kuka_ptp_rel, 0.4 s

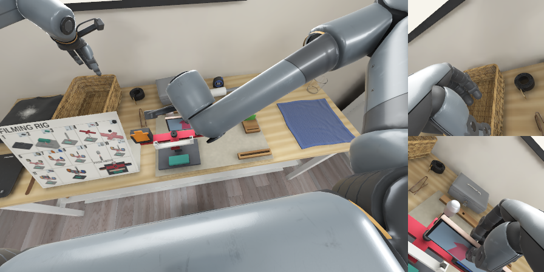R joints 98 56 -98 142 52 -80 112, 441 -11 305, 0 -3 -100, 100 2 0, 2, tips 17 34 123, 24 54 125, 6 53 125, -13 42 57. L joints 89 70 -83 76 -108 68 -120, 689 299 359, 0 0 -100, -87 -50 0, 40, tips 17 -18 123, 26 -75 124, 6 -75 125, -13 -40 67. Torso joints 720. Base. Head -10 58. Camera 118 -12 700, 52 -9 -85, -17 -98 0

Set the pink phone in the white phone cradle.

R: PTP_REL {A1 1.08, A2 -12.13, A3 0.69, A4 -6.53, A5 2.08, A6 -2.87, A7 4.59}
R: GRIP(0.0)
L: PTP_REL {A1 -0.06, A2 -0.05, A3 -0.01, A4 -0.13, A5 0.02, A6 -0.08, A7 -0.07}
L: GRIP(40.1)
